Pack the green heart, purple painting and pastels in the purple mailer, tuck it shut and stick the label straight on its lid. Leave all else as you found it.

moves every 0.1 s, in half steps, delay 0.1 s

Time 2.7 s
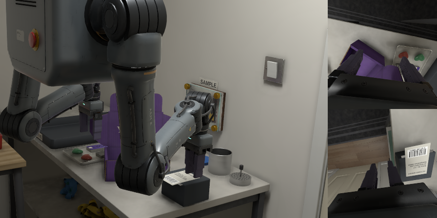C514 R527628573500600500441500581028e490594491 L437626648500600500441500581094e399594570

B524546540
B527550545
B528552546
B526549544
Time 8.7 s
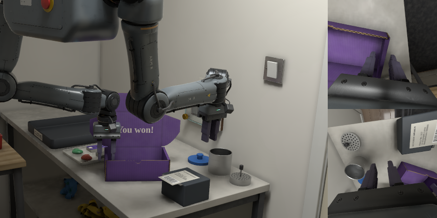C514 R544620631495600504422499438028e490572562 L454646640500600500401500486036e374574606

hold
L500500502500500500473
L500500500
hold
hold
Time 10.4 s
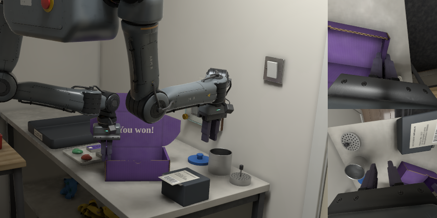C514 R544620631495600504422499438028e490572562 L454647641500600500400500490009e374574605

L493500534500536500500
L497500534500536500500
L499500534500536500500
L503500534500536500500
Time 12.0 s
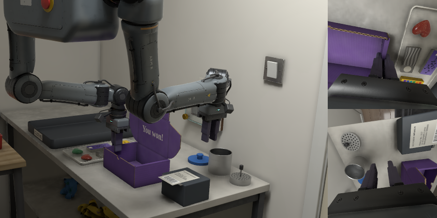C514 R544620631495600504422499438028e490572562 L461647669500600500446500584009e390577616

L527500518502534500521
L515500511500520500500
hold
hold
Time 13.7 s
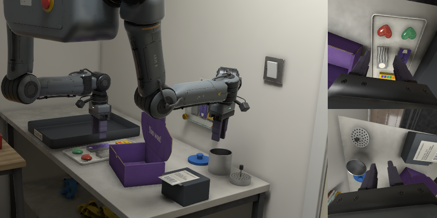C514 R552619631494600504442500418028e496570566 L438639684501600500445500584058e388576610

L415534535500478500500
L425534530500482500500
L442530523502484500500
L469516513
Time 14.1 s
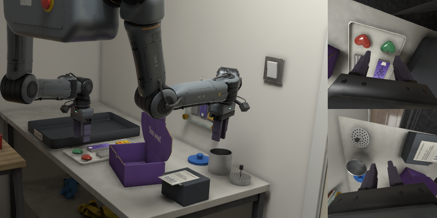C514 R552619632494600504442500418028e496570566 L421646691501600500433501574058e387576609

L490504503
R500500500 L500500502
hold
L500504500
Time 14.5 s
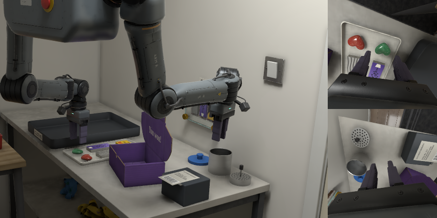C514 R552619631494600504442500418028e496570566 L419647692500600501431500572058e387576609

L500526498
L498548498
L498554500
L500548500500500500500
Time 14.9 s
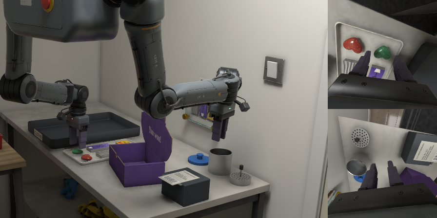C514 R552619631494600504442500418028e496570566 L418654692500600500431500572058e386576611

L500530500
hold
L500500500
L500498500500500500488
hold
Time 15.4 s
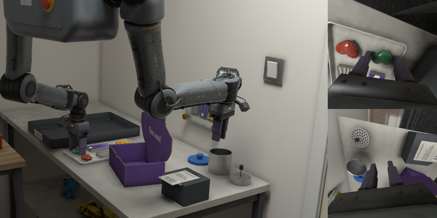C514 R552619631495600504442500418028e496570566 L418659692500600500431500572058e385576613

hold
hold
hold
hold
L504470496500500500497
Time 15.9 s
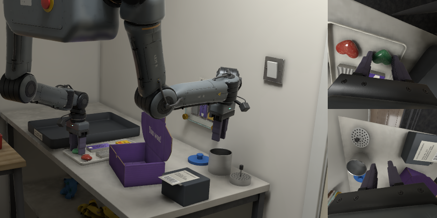C514 R552619631494600504442500418028e496570566 L418659692500600500431500572049e385576613

L513440489500502500500
L534434473500508500500
L556440454500514500500
L569448445500516500500
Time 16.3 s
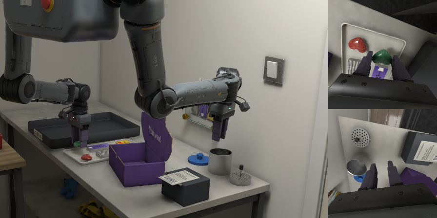C514 R552619632494600504442500418028e496570566 L422649689500600501433500574049e385576608

L571458444498514500500
L571464442498514500500
L575468438500516500500
L576474436500516500500
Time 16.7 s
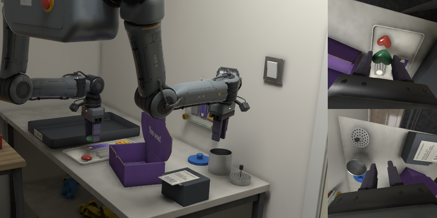C514 R552619632494600504442500418028e496570566 L437639677500600500442500581049e383576605

L577478438500516500500
L577484438498516500500
L577488438498516500500
L580494436500516500500
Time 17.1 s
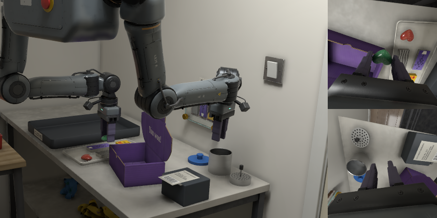C514 R552619631495600504442500418028e496570566 L454634663500600501452499588049e382576608

L578500436500516498500
L569506444498514498500
L558510453498512500500
L534506475
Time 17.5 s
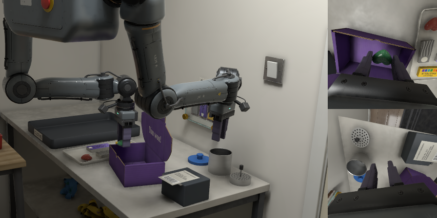C514 R552619631495600504442500418028e496570566 L470634649500600500463500593049e387577613

hold
L498500500
hold
hold
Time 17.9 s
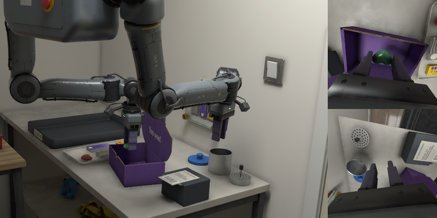C514 R552619631494600504442500418028e496570566 L474635645500600500466500594049e389577615

hold
L500524502
L500548502
L500566502
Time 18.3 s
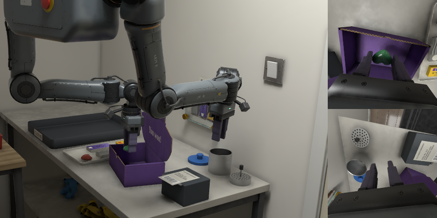C514 R552619631494600504442500418028e496570566 L474639646500600500466500594049e390577615

L500576500
L500572500
L500558500
L500542500
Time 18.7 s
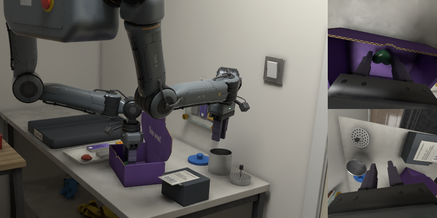C514 R552619631495600504442500418028e496570566 L474654646499600500465500594049e391577618

L500530500500500498508
L500514500
hold
hold
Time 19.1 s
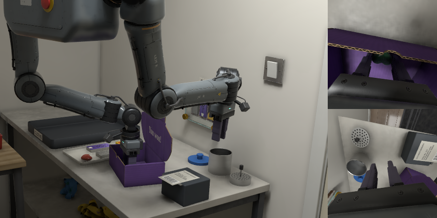C514 R552619631495600504442500418028e496570566 L474660646500600500466500594049e392577619

L500500500
hold
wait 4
L502500498
hold
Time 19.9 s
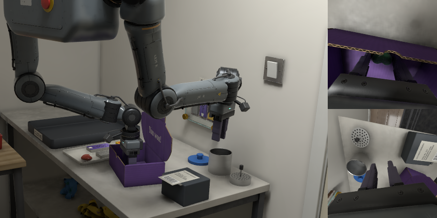C514 R552619631494600504442500418028e496570566 L474660646500600500466500594057e392577619

hold
hold
L500468500
L500434500
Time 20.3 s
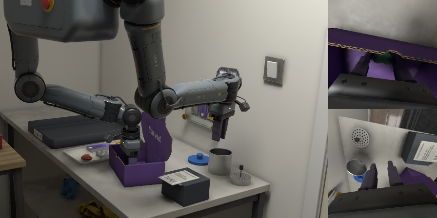C514 R552619631494600504442500418028e496570566 L474659645500600500466500594057e392577619

L498414506
L491410513
L477424536500496502500
L463448563500492502500
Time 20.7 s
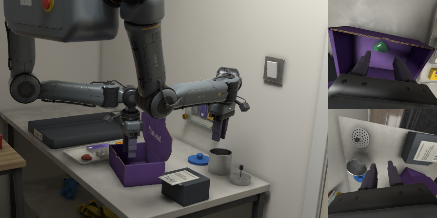C514 R552619631494600504442500418028e496570566 L473640648501600500465500594057e389577616

L453470580500490500500
L449486584500490500500
L449496584500490502500
L451504586500490502500
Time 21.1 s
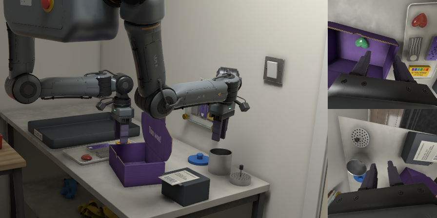C514 R552619631494600504442500418028e496570566 L463635665500600500458500591057e389577613

L451510586502490500500
L451514586502488500500
L449518586500488500500
L451524584500490500500
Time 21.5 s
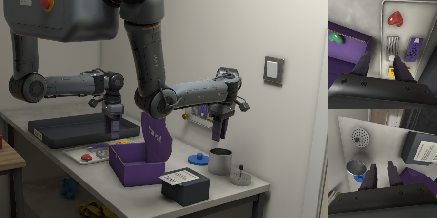C514 R552619631494600504442500418028e496570566 L452637684500600500451500587057e392577616

L453530580502490500500
L453534578502490500500
L458534569500490500500
L467530555500492500500
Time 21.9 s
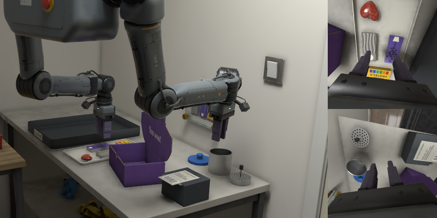C514 R552619631495600504442501418028e496570566 L442644702500600500444500583057e395576625

L481518533
hold
hold
hold
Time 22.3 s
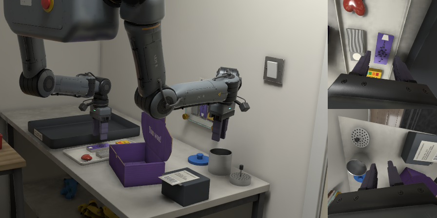C514 R552619631495600504442500418028e496570566 L439647708500600500442501582057e396575630

L498526500
L496552500
L498556500
L500548502
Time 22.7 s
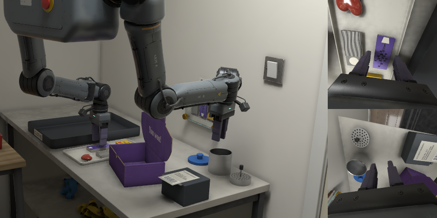C514 R552619631494600504442500418028e496570566 L438655707500600500442500582057e395575632

L500528500
hold
L500500500
L500500500502500500485
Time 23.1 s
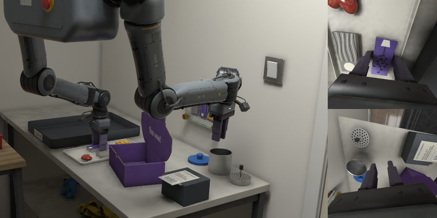C514 R552619631495600504442500418028e496570566 L438659708500600500442500582057e396575634

hold
hold
hold
hold
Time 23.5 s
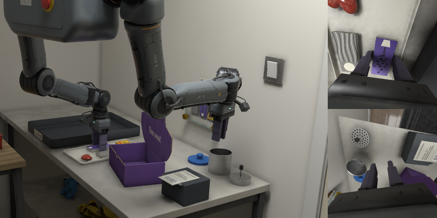C514 R552619631494600504442500418028e496570566 L438659708500600501442500582046e395575634

hold
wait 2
L504468494
L511438485498502500500
L529438460498506500500
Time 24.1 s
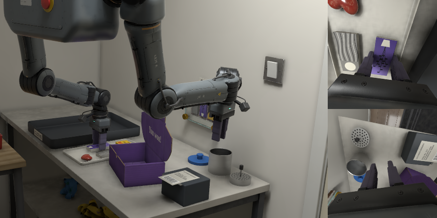C514 R552619632494600504442500418028e496570566 L439657707500600501442500582044e395575632

L546450434500508500500
R500500498 L555454420500508502500
L555456420500508502500
L555456422500508500500
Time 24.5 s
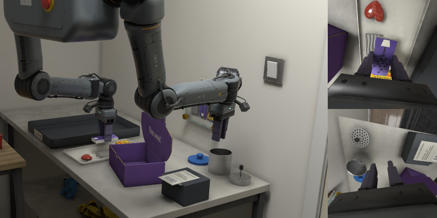C514 R552619631494600504442500418028e496570566 L447644695500600500447500585044e394576623

L555458420498508500500
L557464418498510500500
L557472418500510500500
L557482416500508500500
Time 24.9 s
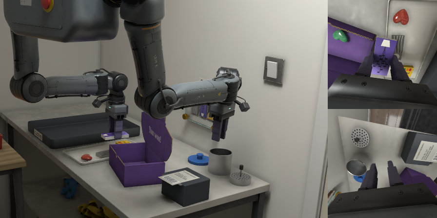C514 R552619631494600504442500418028e496570566 L459635677500600500452500588044e392577616

L559490415498508500500
L559498415498510500500
L559506415500510500500
L559510415500508498500
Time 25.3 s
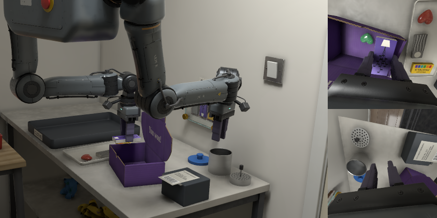C514 R552619631495600504442500418028e496570566 L472633658500600500458500591044e392577616

L559510417498508498500
L552508424498508500500
L543506441500506500500
L523504468
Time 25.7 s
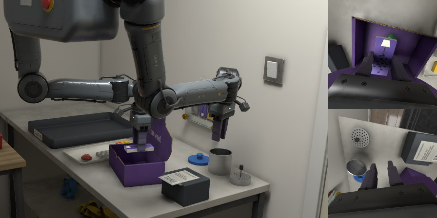C514 R552619631495600504442500418028e496570566 L484635640500600500464500593044e396576617

L507500489
hold
hold
L500524502
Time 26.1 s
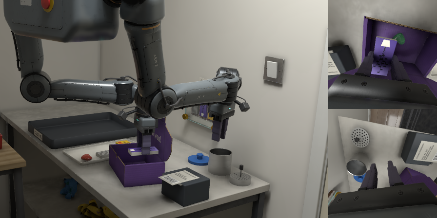C514 R552619631494600504442500418028e496570566 L487635636500600501465499594044e398576618

L498550502500502500500
L498568500
L500574500
L500570500
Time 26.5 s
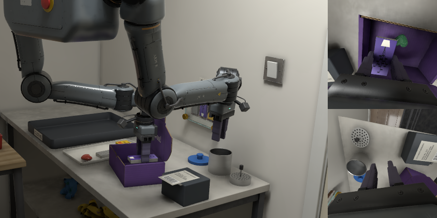C514 R552619631494600504442500418028e496570566 L487645636500600500466499594044e399576618

L500558500
L500542500
L500530500500500500508
L500516500
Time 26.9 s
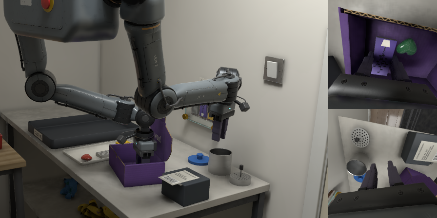C514 R552619631495600504442500418028e496570566 L487658636500600500466499594044e402576620

hold
hold
hold
hold
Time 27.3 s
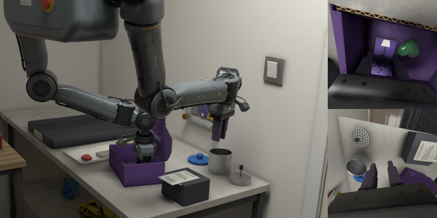C514 R552619631494600504442500418028e496570566 L487660636500600500466499594052e403576620

hold
hold
L500468500
L500434500
L496414500500502500500
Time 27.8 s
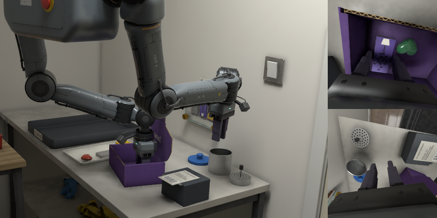C514 R552619631494600504442500418028e496570566 L487655636500600501466499594052e402576620

L484408499500506500516
L460418499500514500500
L436438501500524500500
L432462520500532502500
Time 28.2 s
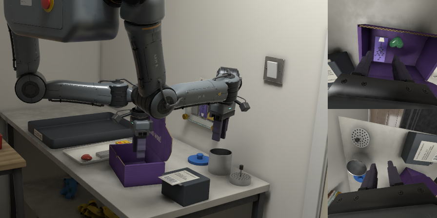C514 R552619631494600504442500418028e496570566 L481637636500600501473500596053e394577617

L440482545500536502500
L454494568500536500500
L463502583500536500500
L470508592500534500500
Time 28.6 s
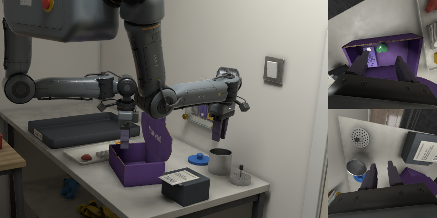C514 R552619631494600504442500418028e496570566 L469633647500600500500500600068e386576612

L474510596500534502500
L474510596500534502500
L476510598500534500500
L474510598502534500500
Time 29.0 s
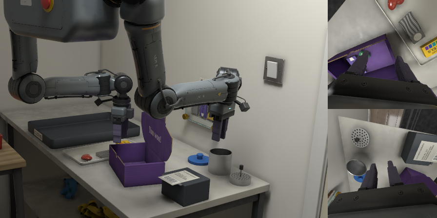C514 R552619631495600504442500418028e496570566 L463635668500600500526500597068e392577613

L474510598502536500500
L476510598500536500500
L478510597500534500500
L486514593502534500500
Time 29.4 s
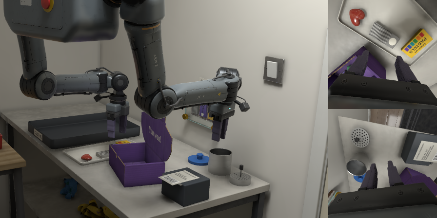C514 R552619631495600504442501418028e496570566 L458638690500600500551500586068e398576624

L499520588502534500500
L517524582500536500500
L532528573500534500500
L541530558500530500500
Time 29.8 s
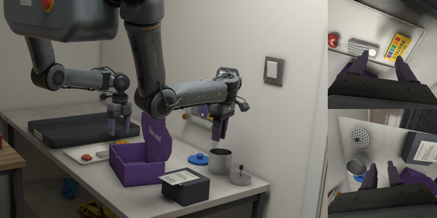C514 R552619631495600504442501418028e496570566 L460642709500600500572500569068e402571643

L541528544502526500500
L526518524
L507506507500504500500
hold
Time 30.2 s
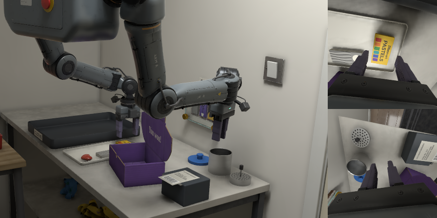C514 R552619632495600504442501418028e496570566 L467647717500600500582500558068e409563658

hold
L502526500500502498500
L502552500
L500556502
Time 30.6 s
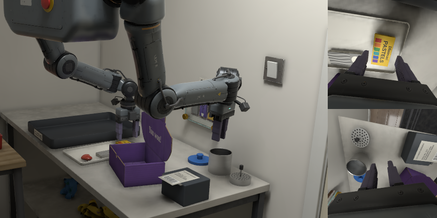C514 R552619631495600504442500418028e496570566 L467651716500600500582500557068e409563659

L500548502
L498528500
hold
L500502500
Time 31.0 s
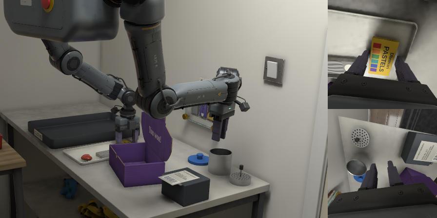C514 R552619631495600504442500418028e496570566 L467659716500600500582500557068e413559662

L500500500500500500484
hold
hold
hold
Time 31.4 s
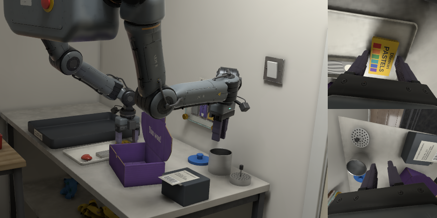C514 R552619631494600504442500418028e496570566 L467659716500600500582500557068e413559662

hold
hold
hold
hold
L500468494500496500500
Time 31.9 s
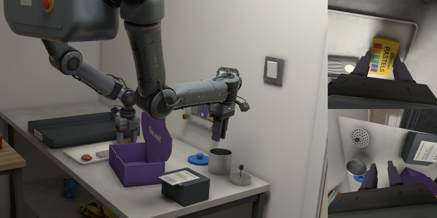C514 R552619631494600504442500418028e496570566 L467659716500600500582500557055e413560662

L499438488500492500500
L492434475500480500500
L489442459500468500500
L488450449500462500500
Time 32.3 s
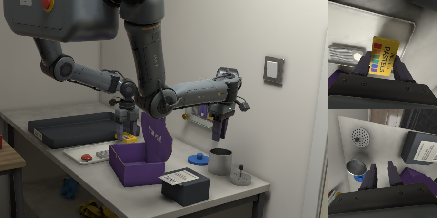C514 R552619632494600504442500418028e496570566 L466648712501600500576499565055e407565656

L488454449500460502500
L492458449500460502500
L498462446500460500500
L503466442498462500500
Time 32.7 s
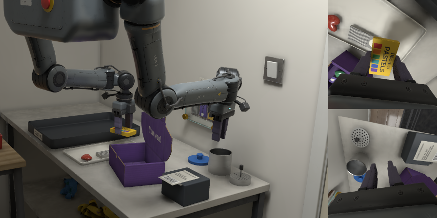C514 R552619631494600504442500418028e496570566 L464638701500600501553499585055e404572640

L505470440498462500500
L509476441500464500500
L511480439500464500500
L515484439500464500500
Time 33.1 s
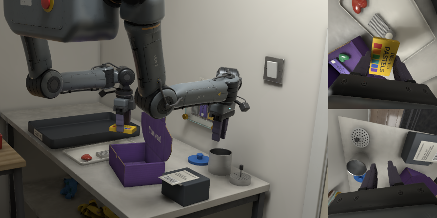C514 R552619631494600504442500418028e496570566 L465632688500600500527499596055e403575626

L517490441500464500500
L521496444500462500500
L525502444498462500500
L529512446498462500500
